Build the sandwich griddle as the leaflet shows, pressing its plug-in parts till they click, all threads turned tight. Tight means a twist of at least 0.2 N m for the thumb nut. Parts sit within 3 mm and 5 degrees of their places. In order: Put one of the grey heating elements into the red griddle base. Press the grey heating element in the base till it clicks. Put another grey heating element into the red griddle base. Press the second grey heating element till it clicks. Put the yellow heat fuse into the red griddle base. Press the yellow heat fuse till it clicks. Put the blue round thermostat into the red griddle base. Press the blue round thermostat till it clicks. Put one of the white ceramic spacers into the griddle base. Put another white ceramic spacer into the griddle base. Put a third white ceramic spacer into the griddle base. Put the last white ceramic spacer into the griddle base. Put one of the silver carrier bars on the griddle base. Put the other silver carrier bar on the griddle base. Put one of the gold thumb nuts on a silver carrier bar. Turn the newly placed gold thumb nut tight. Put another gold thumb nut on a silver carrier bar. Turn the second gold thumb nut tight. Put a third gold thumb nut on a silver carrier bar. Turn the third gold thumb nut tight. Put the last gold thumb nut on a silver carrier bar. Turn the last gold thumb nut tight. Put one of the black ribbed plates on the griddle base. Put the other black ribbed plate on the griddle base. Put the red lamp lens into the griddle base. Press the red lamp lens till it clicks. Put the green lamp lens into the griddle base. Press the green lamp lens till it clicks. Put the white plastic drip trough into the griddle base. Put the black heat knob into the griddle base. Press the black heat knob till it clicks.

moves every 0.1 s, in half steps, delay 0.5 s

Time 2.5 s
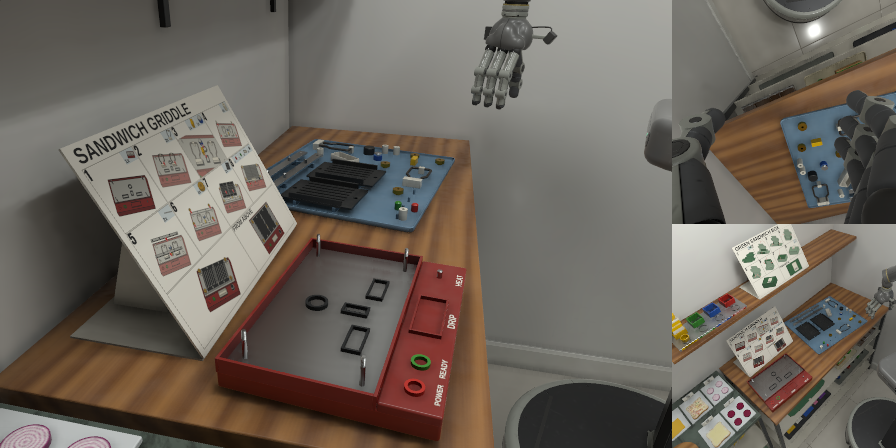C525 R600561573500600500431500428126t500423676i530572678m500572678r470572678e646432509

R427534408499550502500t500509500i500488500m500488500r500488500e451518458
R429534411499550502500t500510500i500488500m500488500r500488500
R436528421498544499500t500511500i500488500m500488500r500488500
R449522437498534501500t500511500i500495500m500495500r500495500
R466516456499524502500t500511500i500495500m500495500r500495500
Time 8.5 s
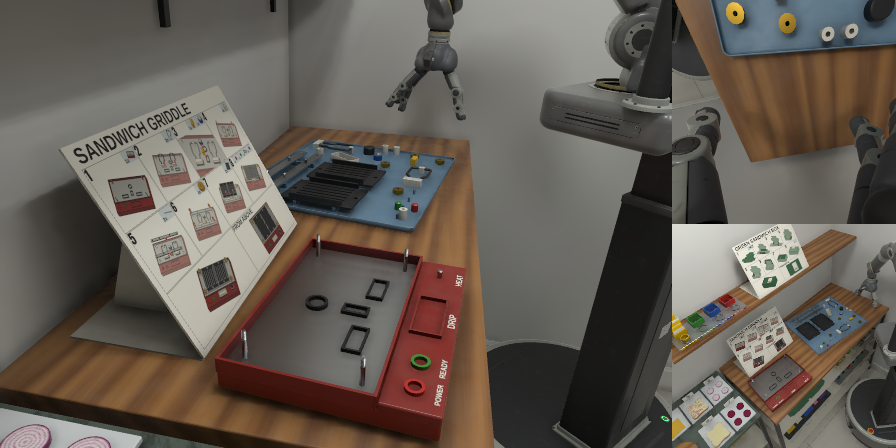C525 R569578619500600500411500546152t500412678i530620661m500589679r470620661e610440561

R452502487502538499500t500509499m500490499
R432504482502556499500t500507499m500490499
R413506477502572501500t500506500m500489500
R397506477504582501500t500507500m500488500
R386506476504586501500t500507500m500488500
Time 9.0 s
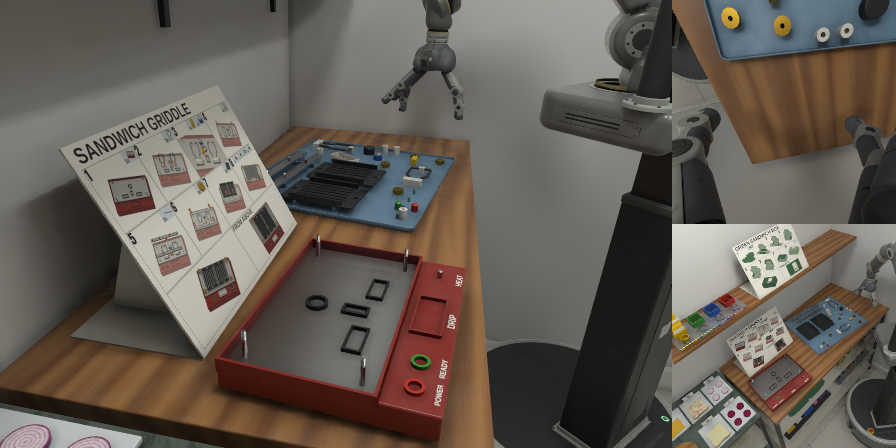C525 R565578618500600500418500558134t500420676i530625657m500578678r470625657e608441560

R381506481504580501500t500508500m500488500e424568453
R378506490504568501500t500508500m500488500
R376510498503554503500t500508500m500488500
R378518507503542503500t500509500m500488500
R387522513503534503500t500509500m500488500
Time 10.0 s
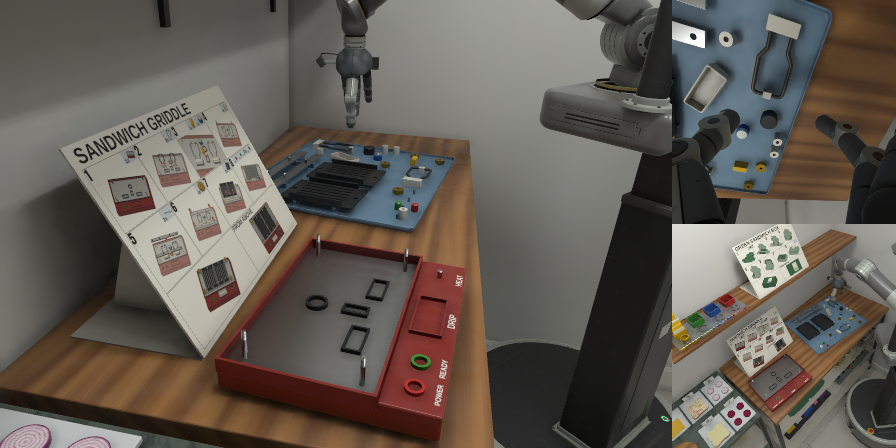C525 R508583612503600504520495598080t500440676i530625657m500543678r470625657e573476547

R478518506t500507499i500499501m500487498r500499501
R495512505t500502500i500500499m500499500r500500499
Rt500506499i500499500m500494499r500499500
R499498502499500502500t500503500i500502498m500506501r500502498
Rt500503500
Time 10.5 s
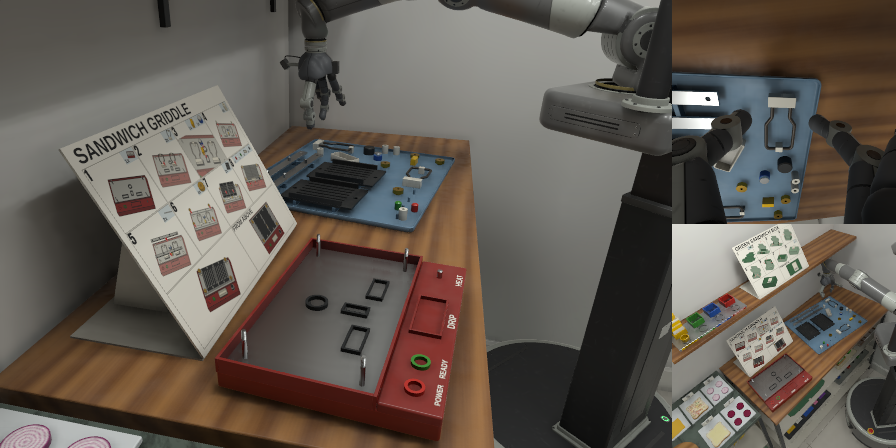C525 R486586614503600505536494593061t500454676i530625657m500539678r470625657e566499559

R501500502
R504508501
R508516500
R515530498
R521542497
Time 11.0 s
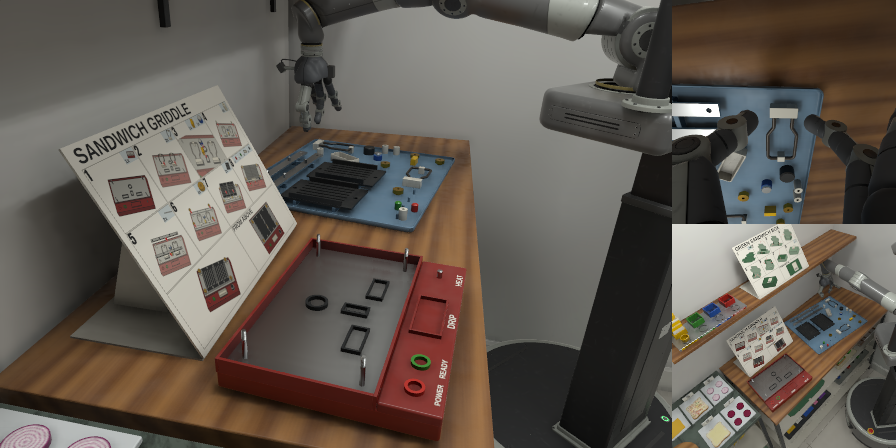C525 R485588615502600505536495593054t500459676i530622660m500536678r470622660e566500560

R517544498
R508538500
R504530501
R502524501
R500512500501500502500
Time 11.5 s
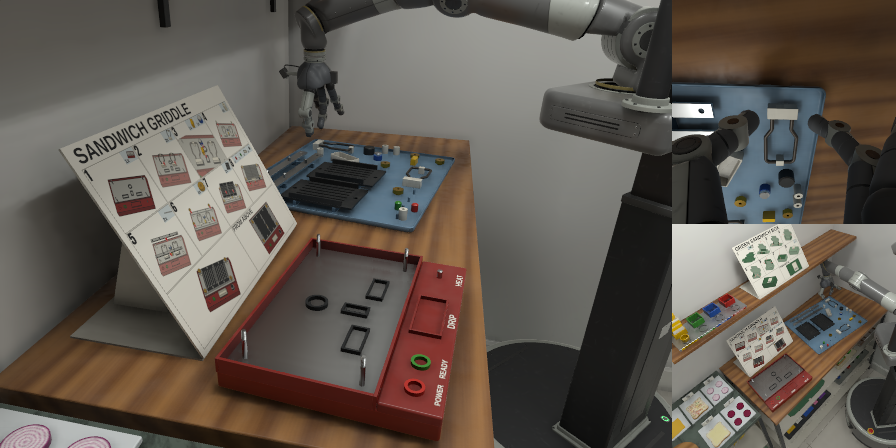C525 R489594615502600505536495593055t500460676i530623659m500538678r470623659e566499557

hold
hold
Rt500503500i500502498m500496500r500502498
Rt500505500m500495500
Rm500495500
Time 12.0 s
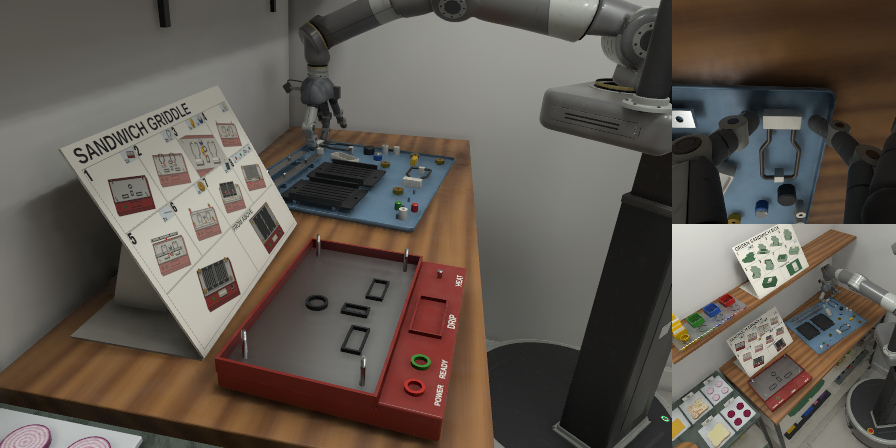C525 R490602615502600505536495593055t500460676i530623659m500538678r470623659e565502557

Rt500505500m500495500
Rt500505500m500495500
Rt500505500m500495500
Rt500502500m500495499
Rt500511497i500499500m500482494r500499500
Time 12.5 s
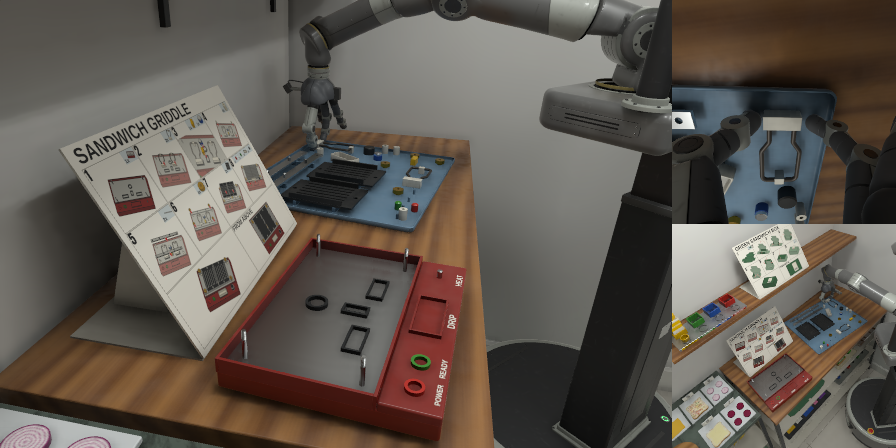C525 R490602615501600505536495593046t500464676i530622659m500533678r470622659e565501557

Rt500520494i500496503m500469488r500496503
Rt500524491i500493505m500465485r500493505
Ri500494504m500466486r500494504
Rt500524491i500496503m500465485r500496503
Rt500524492m500464485
Ri500501499r500501499
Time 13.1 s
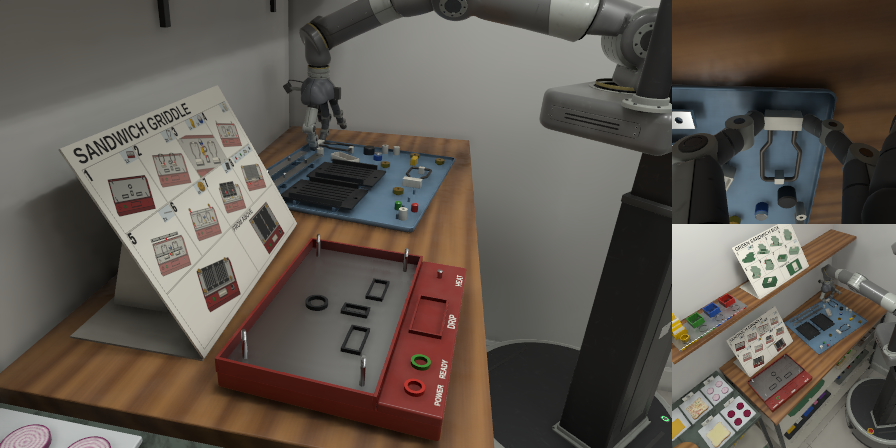C525 R490602615501600505536495593039t500467676i530619662m500529678r470619662e565501557

hold
hold
hold
hold
R502498501
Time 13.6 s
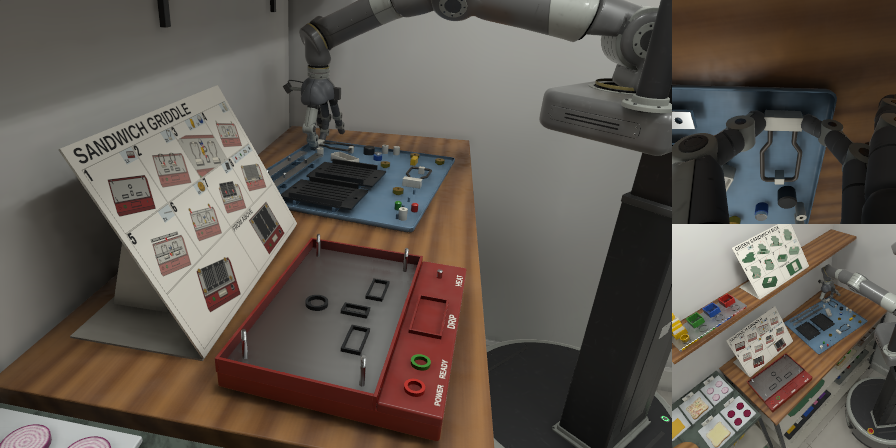C525 R490602615501600505536495593037t500468675i530608671m500529677r470608671e565501557

hold
hold
hold
R500486500
R502470499
R510450492500496500500
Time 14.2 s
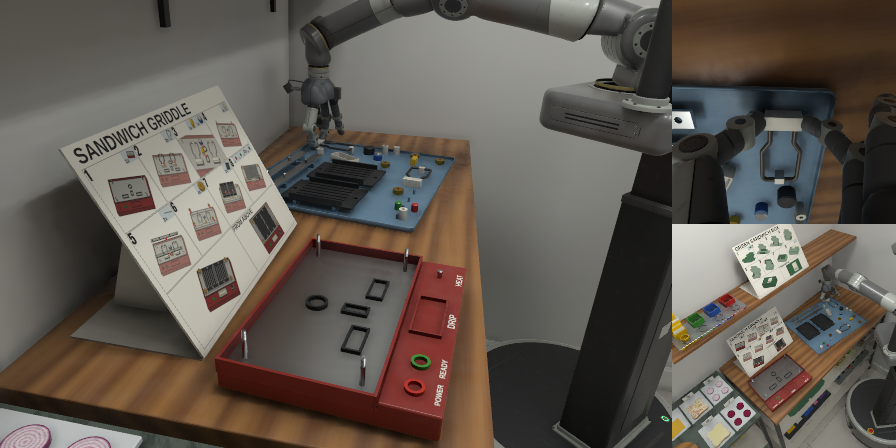C525 R490602615501600505536495593037t500468675i530603673m500529677r470603673e565501557

R519436484499490498500
R537432469499482498500e518426455
R557442455499470498500
R572458440498446499500
R578472432498426499500
R573476418499414498500
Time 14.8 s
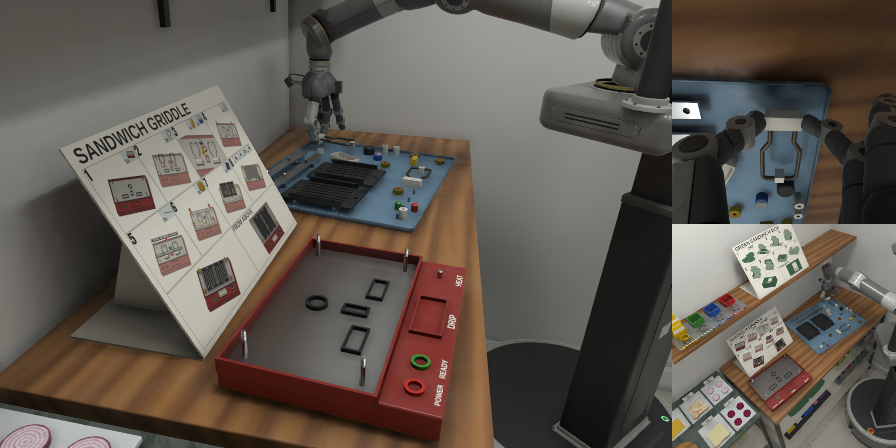C525 R491594614501600505534495594037t500468675i530603673m500529677r470603673e567493554

R561472402499412498500
R539472386499426498500
R520478379499442498500
R508488376501448498500
R505494373500452500500
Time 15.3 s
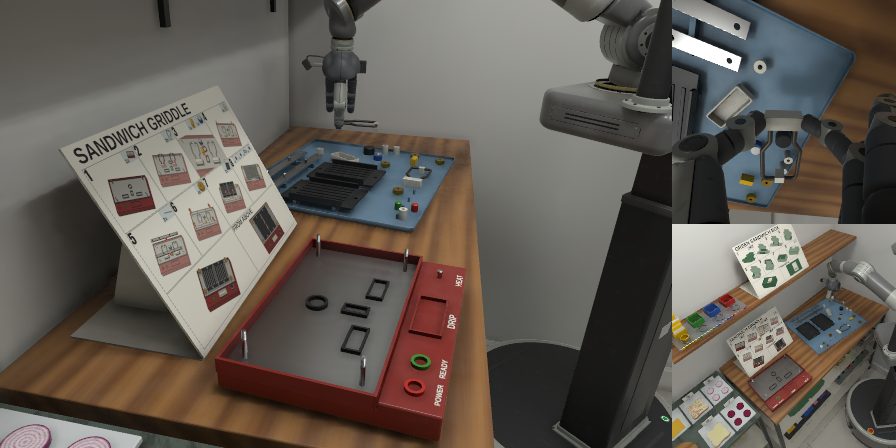C525 R508582599498600504486496599037t500468675i530603673m500529677r470603673e580464540

R506496375500454500500e526482455
R505498379500456500500
R505500394501462498500
R504500414500468500500
R503500441498478499500
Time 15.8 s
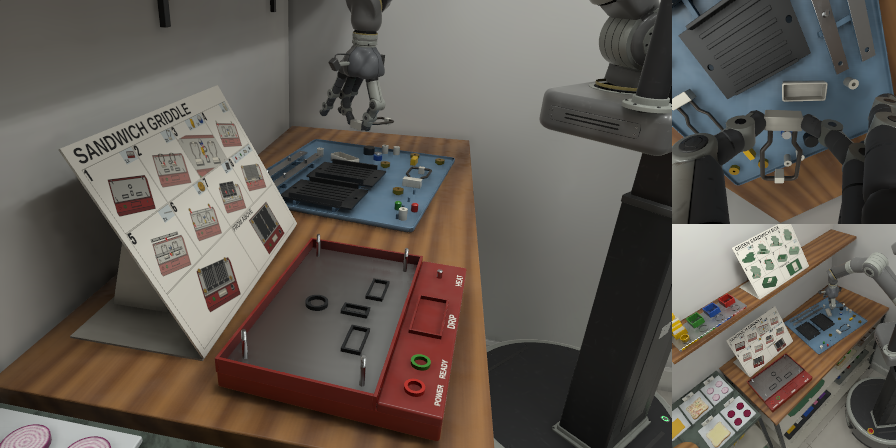C525 R516576563496600503427495569037t500468675i530603673m500529677r470603673e593450530

R501500463498486499500
R500500485
hold
hold
R500498500500500500500 B499500499
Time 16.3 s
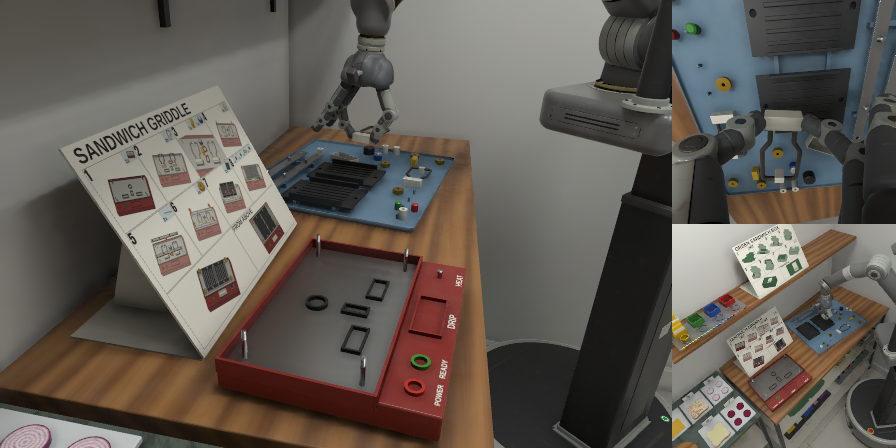C525 R518576537495600502409495541037t500468675i530603673m500529677r470603673e598447522

B494500494
B485500486
B475500479
R504498501 B465500474
B455501465
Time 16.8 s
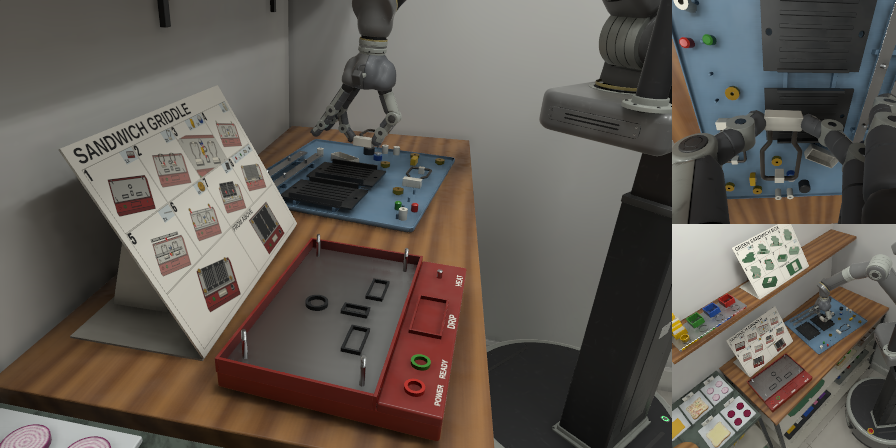C525 R518576535495600501408495538037t500468675i530603673m500529677r470603673e598447521

B448501456
B442502450
B438502444
B435502440
B434503438
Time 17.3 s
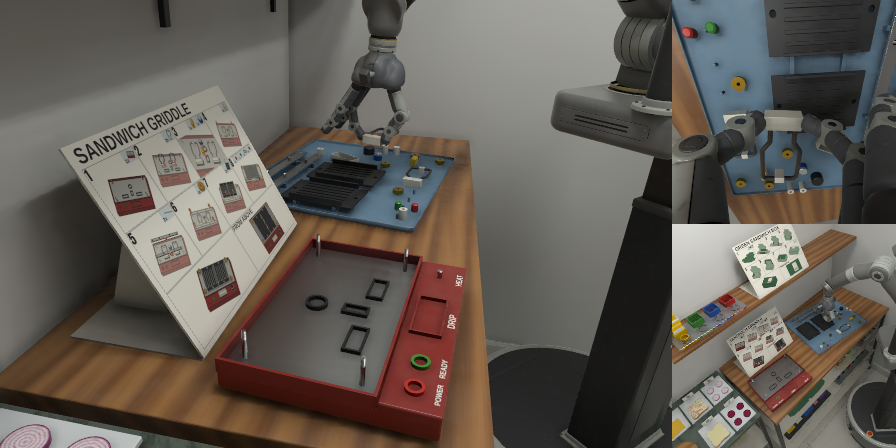C525 R526576540495600502412495547037t500468675i530603673m500529677r470603673e607447516

B435503436
R501500502 B438503440
R499500502 B442502444
B449502449
B456501456
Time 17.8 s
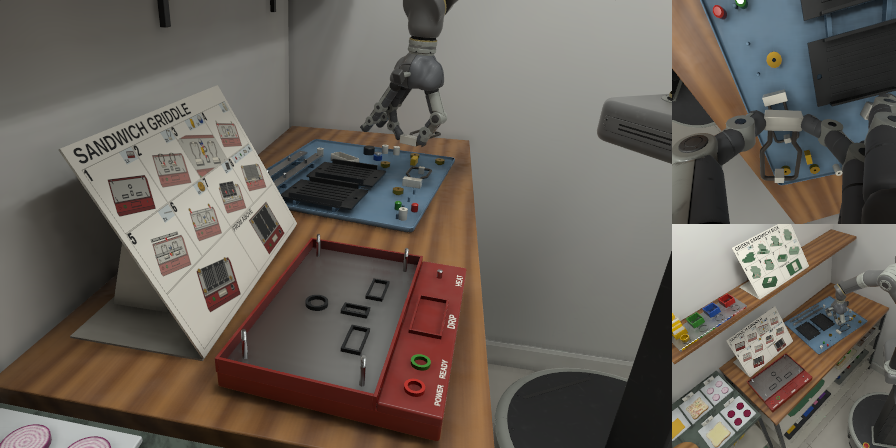C525 R549576541496600503424495565037t500468675i530603673m500529677r470603673e623447500

B464501465
R498500499 B474500473
B485500483
R498500499 B494500494
B499500504
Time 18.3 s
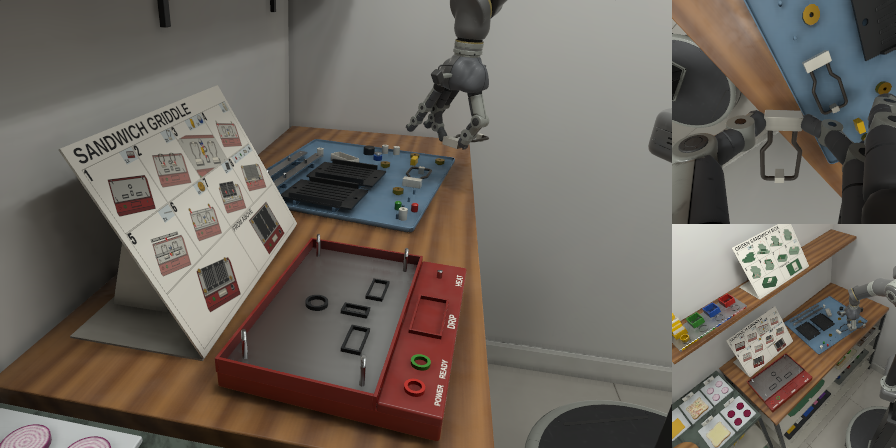C525 R572576539496600504441495580037t500468675i530603673m500529677r470603673e635447484

R500500500 B501500515
B501500527
R499500498 B500500538
B500500549
R499498496 B500500558
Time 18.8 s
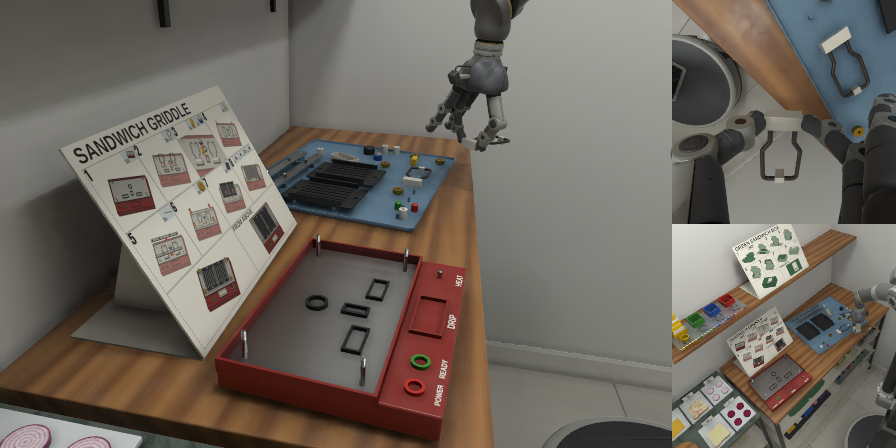C525 R578576536497600504446495584037t500468675i530603673m500529677r470603673e637447478

B500500565
B500500570
B500500575
B499500577
R501500498 B499500577
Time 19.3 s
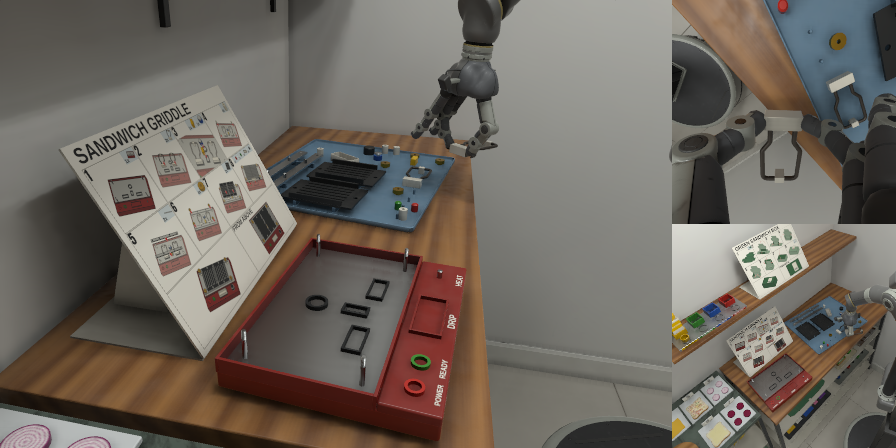C525 R566576518496600503434495575037t500468675i530603673m500529677r470603673e632447469

B500500576
R500498500500498500500 B500500572
B500500567
B500500561
R502500501 B500500553
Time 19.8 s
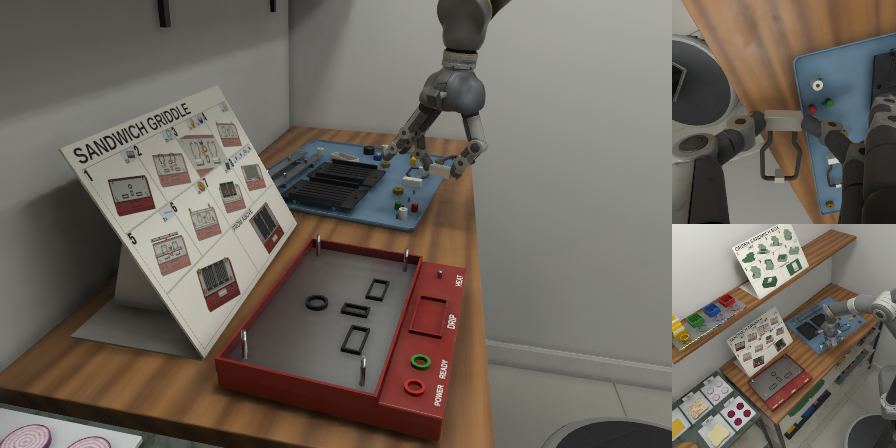C525 R550576479496600502416495554037t500468675i530603673m500529677r470603673e628447449

R501500502 B499500543
B499500533
B500500522
R499500504 B500500511
R498500506500502500500 B503500507
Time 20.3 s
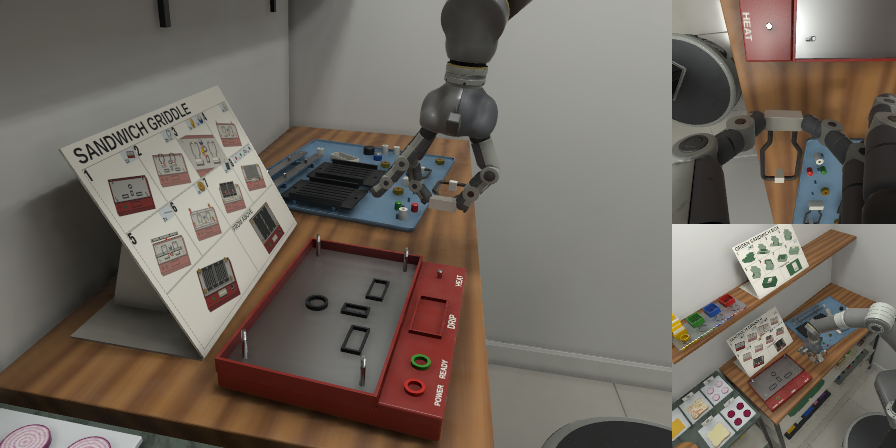C525 R546576440495600501405495530037t500468675i530603673m500529677r470603673e628447432

B510500515
B520501530
R498500499 B528501543
R499500498 B535502552
B540502561
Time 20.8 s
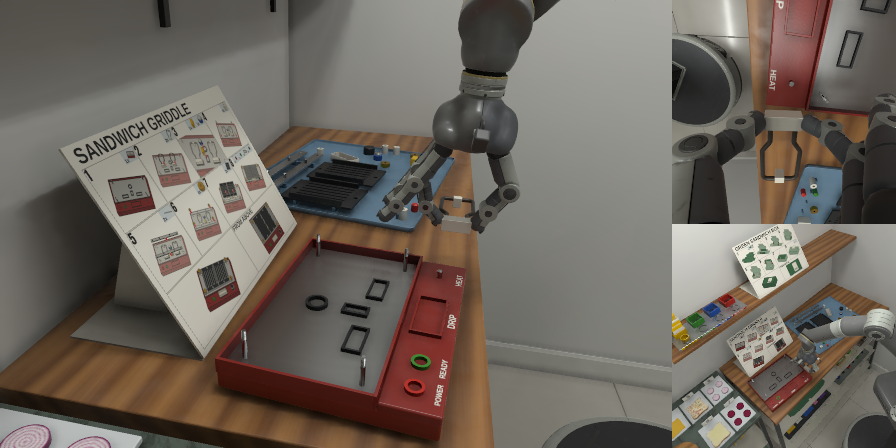C525 R547576427495600501402495521037t500468675i530603673m500529677r470603673e629447427

R501500498 B544503568
B546503571
R501500498 B545503570
B542503567
B538502561
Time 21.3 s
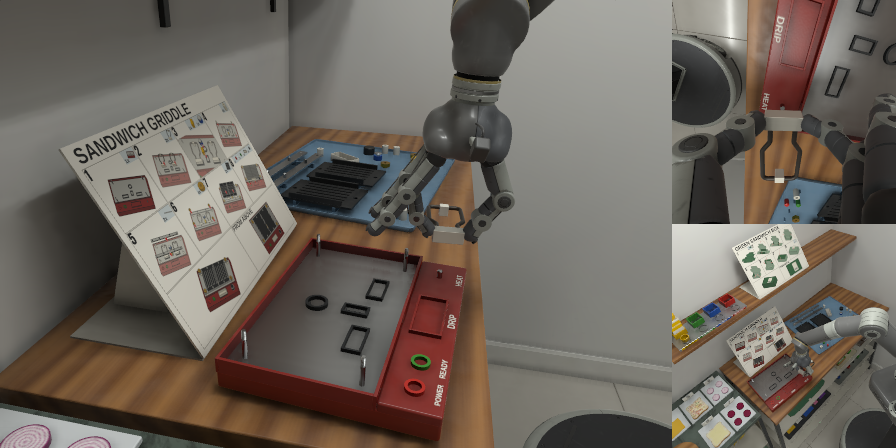C525 R541576412495600500400495506037t500468675i530603673m500529677r470603673e621447425

B533502550
B525501540
R501498502 B516501526
R501498502 B507501512
R499498504
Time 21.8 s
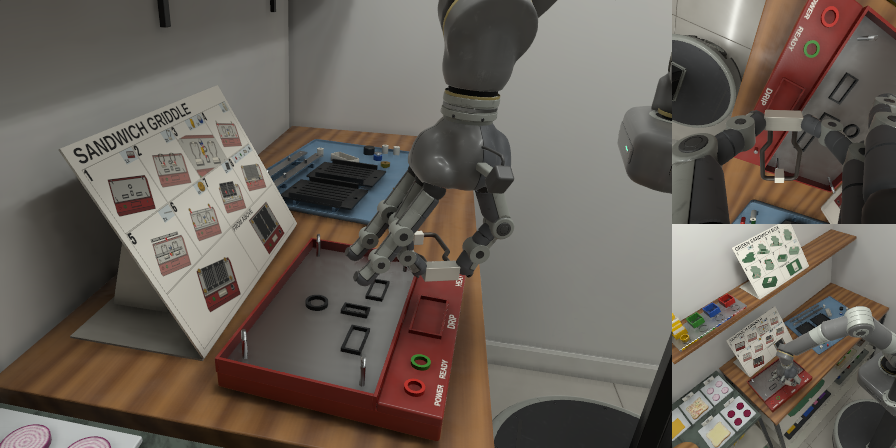C525 R535576384495600499403495478037t500468675i530603673m500529677r470603673e609447420

hold
hold
hold
hold
hold
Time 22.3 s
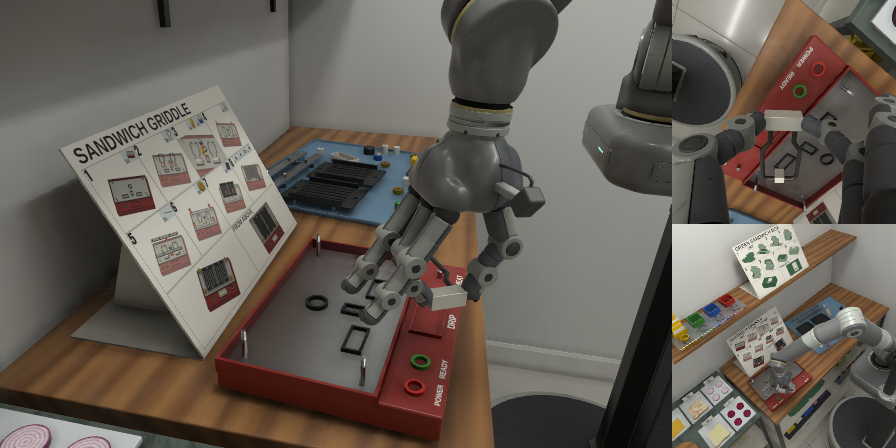C525 R534576377495600498405495470037t500468675i530603673m500529677r470603673e605447418

R495500503500494500500 B500500500
R488500505500484500500
R477502508500470500500
R468504510501456498500
R457506515502442499500
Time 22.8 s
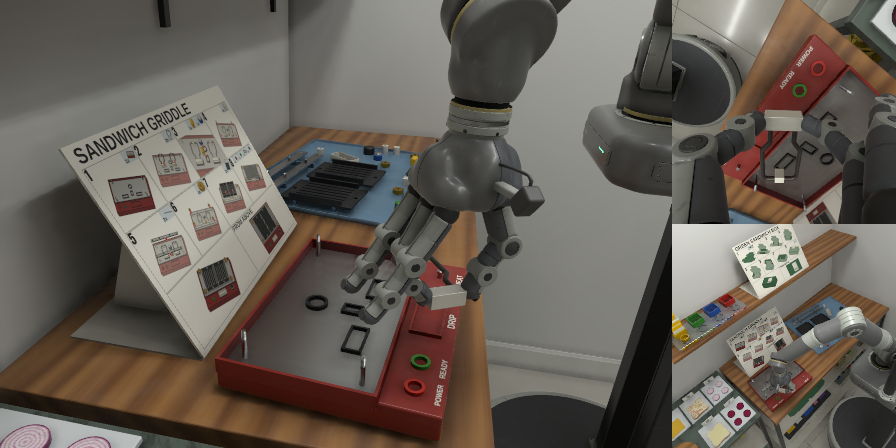C525 R535576376495600498405495470037t500468675i530603673m500529677r470603673e605447418

R447506519500430500500
R443506520500424500500
R445510521500426500500
R452518516498442501500
R461526513498460501500
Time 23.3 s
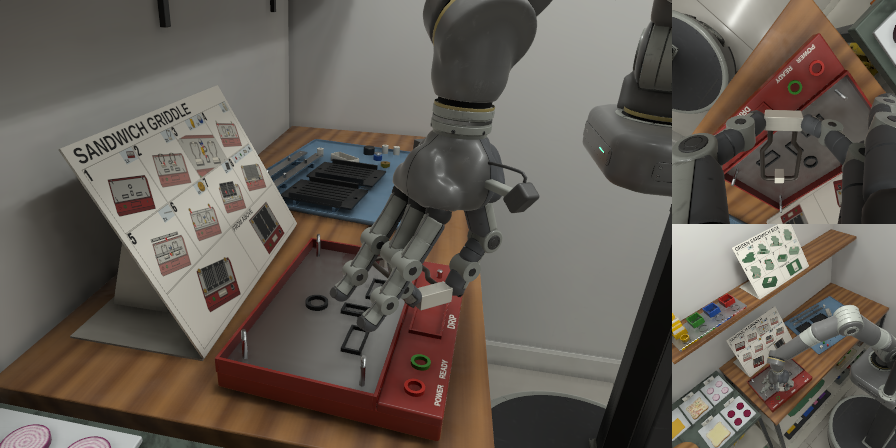C525 R527577379497600498421496439037t500468675i530603673m500529677r470603673e598449421

R477526508500478500500
R488522505
R495512503
hold
R500498500499500502500
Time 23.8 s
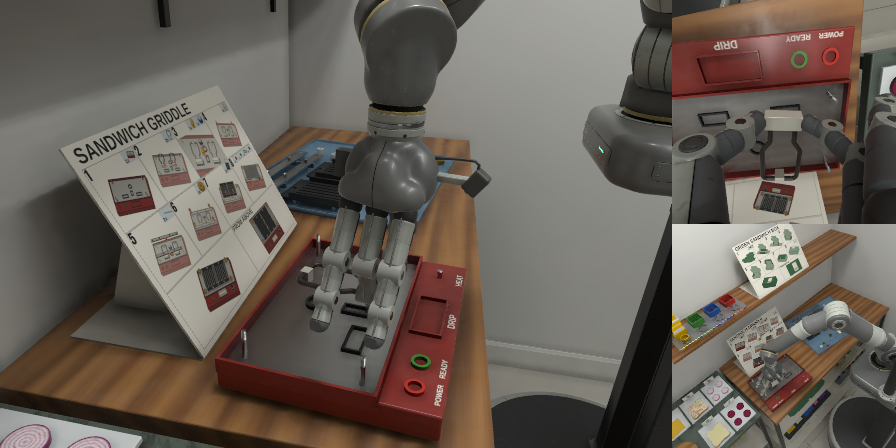C525 R515581383499600496465496406037t500468675i530603673m500529677r470603673e584455427

hold
hold
R498510499
R494522498499500502500
R492532498499498502500e491518485
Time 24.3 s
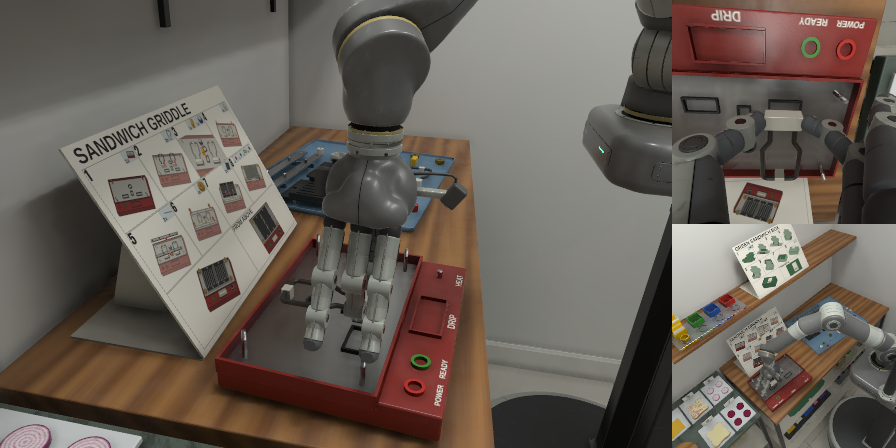C525 R512585384499600496471496404037t500468675i530603673m500529677r470603673e581457427

R492532498499498502500i500505497m500465486r500505497
R497526497
R498516499
hold
hold
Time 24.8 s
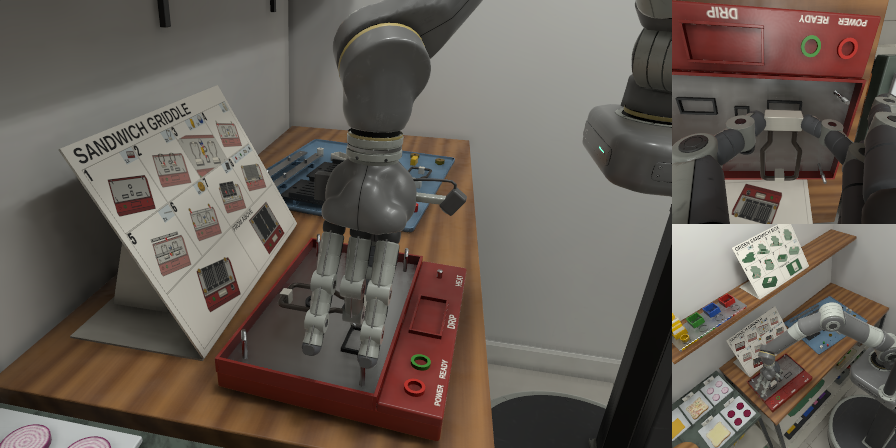C525 R511588384498600496472495404037t500468675i530603673m500529677r470603673e580459425

hold
R502502501
R502506501
R502506501
R500506500
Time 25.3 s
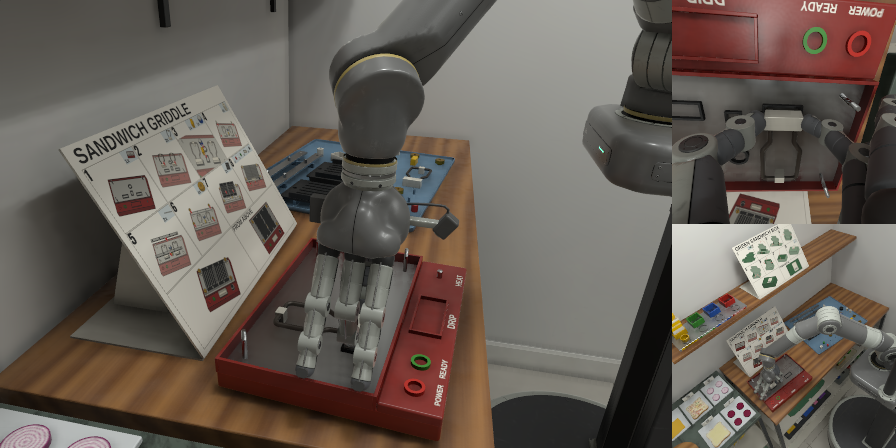C525 R510593383498600495472495404037t500468675i530608670m500529677r470608670e579462424

hold
R502502501
hold
hold
Rt500518494m500473491
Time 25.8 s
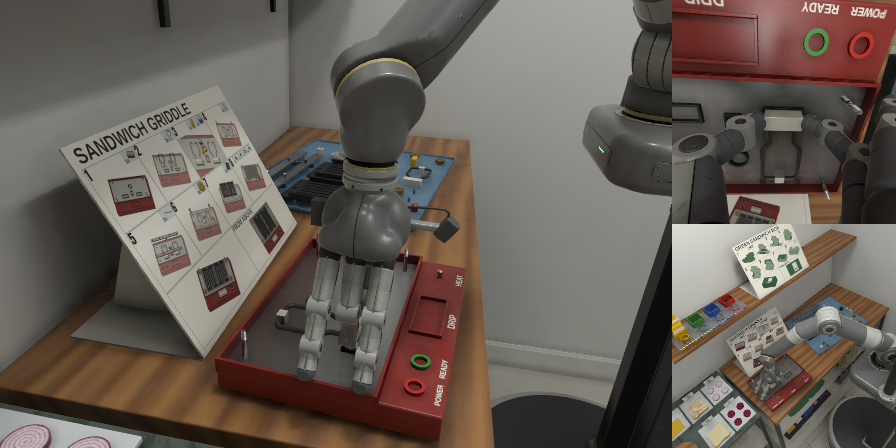C525 R510595384498600496472495404037t500468675i530608670m500529677r470608670e578462424

Rt500506499m500490498
Rt500499500m500501500
Rt500498500m500501500
Rt500497500m500502500
Rt500497500m500502500
Rt500497499m500502499
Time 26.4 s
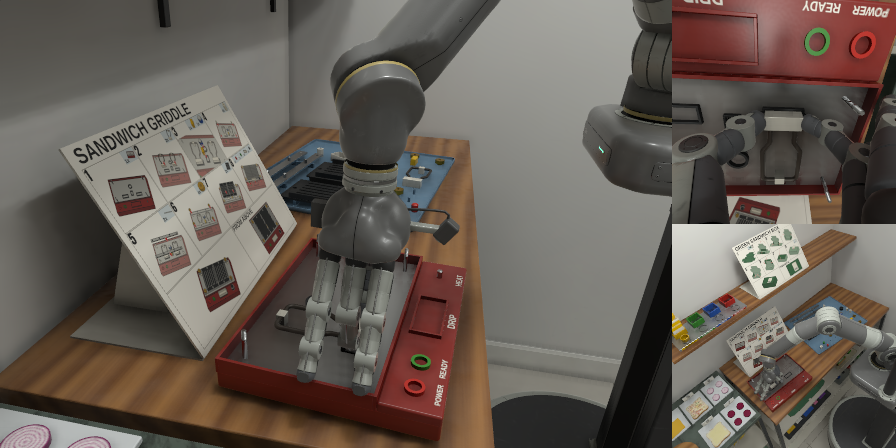C525 R511595384498600495472495404038t500468675i530608670m500530678r470608670e578462424

Rt500498500i500504497m500503500r500504497
Ri500508494m500502500r500508494
Ri500510492r500506496
R500498500i500508494m500501500r500512490
R500488500i500507495r500510492
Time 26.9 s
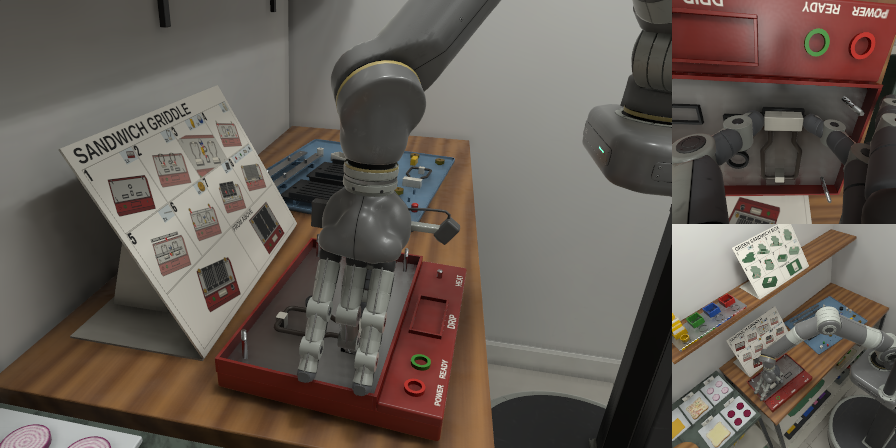C525 R511595383498600495472495404046t500464675i530608670m500533678r470608670e578462424

R500480500i500513489r500508493
R498478501502500499500i500509492r500506495
R498482501503500497500i500506494
R498490499
hold
hold
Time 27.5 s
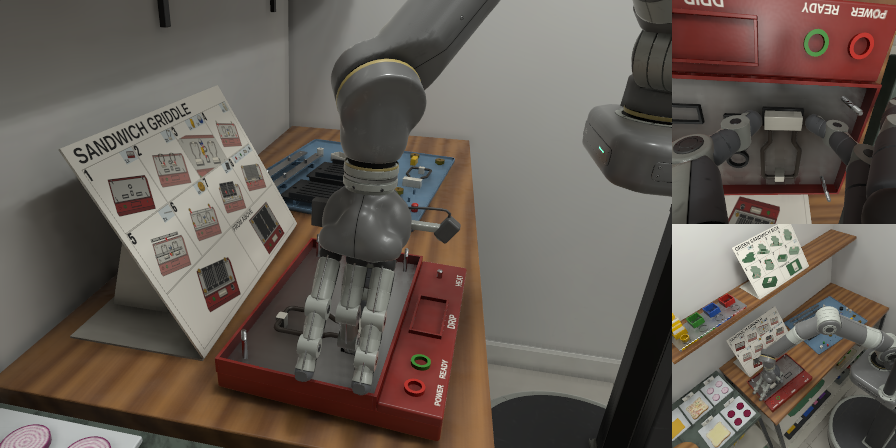C525 R511592383498600495472495404049t500463675i530618663m500535678r470621661e579461424

Rt500503500m500496500
Rt500511500m500488500
Rt500511500m500488500
Rt500511500m500488500
Rt500510500m500495500
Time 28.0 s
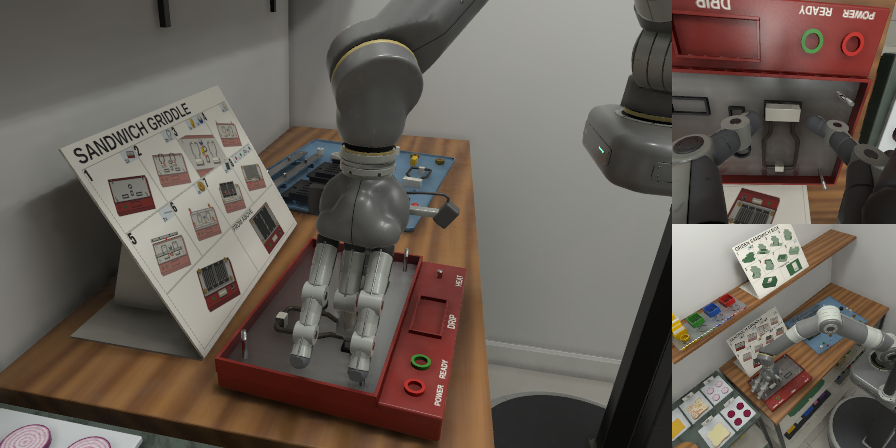C525 R510590383499600497472497404049t500463676i530624657m500535678r470625657e579461424

Rt500504500m500495500
Rt500504500
Rt500504499i500499502m500491497r500499501
Rt500502500i500501500m500498500r500500499
Rt500505498i500498502m500491497r500499501
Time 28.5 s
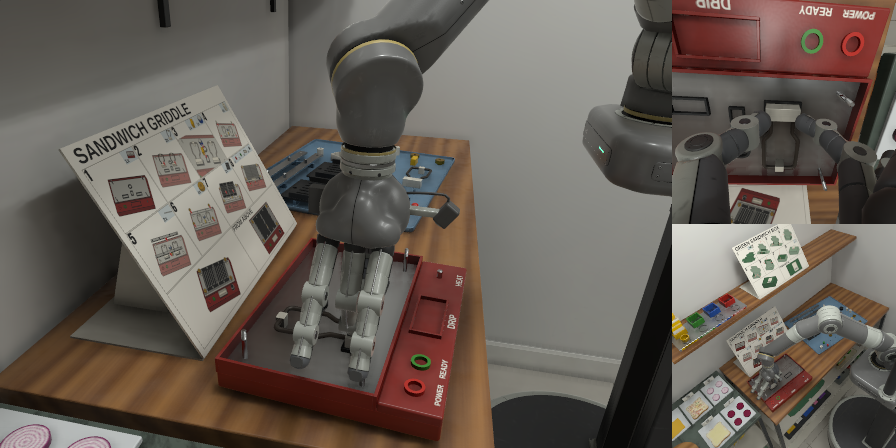C525 R510590383499600497472497404022t500476676i530624657m500521678r470625657e579461424

Rt500500501i500499500m500503501r500501499
R499506502i500500499r500504496
R499512502i500503497r500503497
R500518500i500503497r500503497
R500524500
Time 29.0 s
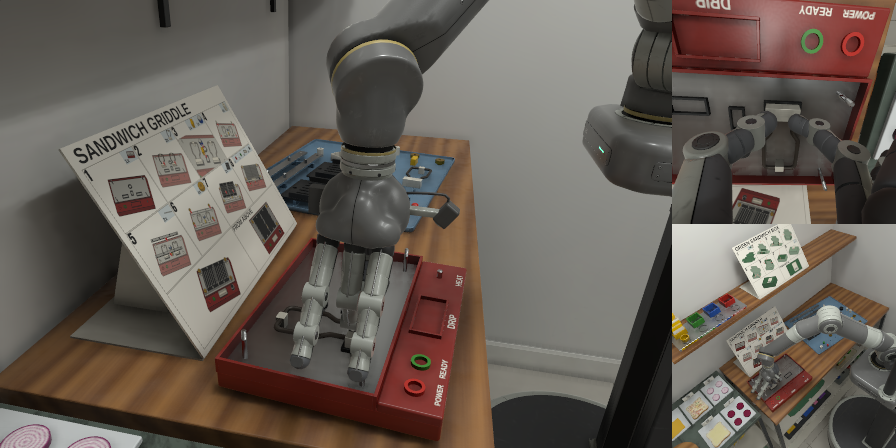C525 R510590383499600497472497404008t500481675i530623659m500513676r470622660e579461424

R501532498i500503497
R501538498i500503497m500500501
R499542498t500501500i500506495m500497499r500502498
R499546498t500504499i500504497m500490496r500499501
R499548498t500509498i500499500m500484494r500496504
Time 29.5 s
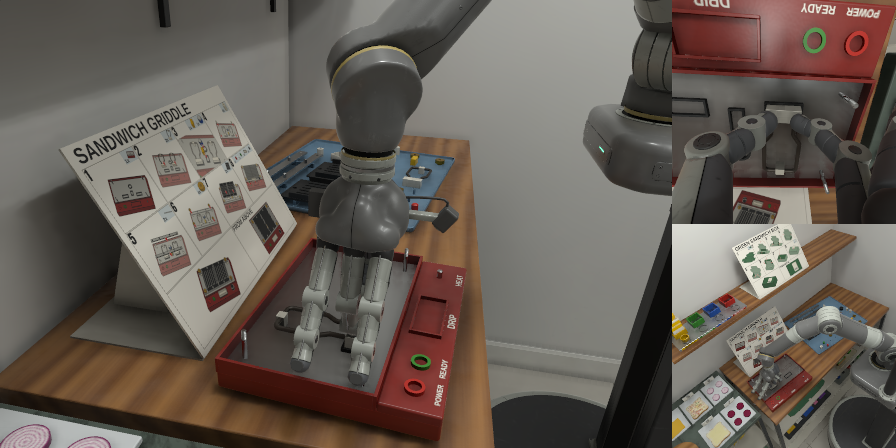C525 R510591384499600497472497404014t500481675i530619662m500518677r470622659e579462424

Rt500515496i500494505m500477490r500493505
Rt500516495i500492506m500479489r500492506
Rt500512497i500492506m500487493r500492506
Rt500494505i500509493m500514506r500510492
Rt500492506i500511491r500511491
